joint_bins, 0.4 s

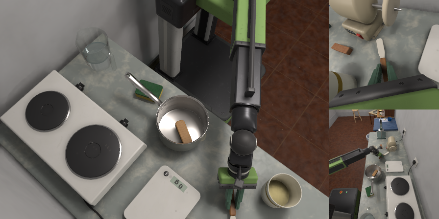R joints 58 173 6 -55 -10, 507 -704 851, 37 -44 -82, -77 -64 0, 19. Torso joints 561. Camera 397 -909 1852, -25 30 -92, 77 64 -1

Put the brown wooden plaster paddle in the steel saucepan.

128 125 129 131 127 0 160
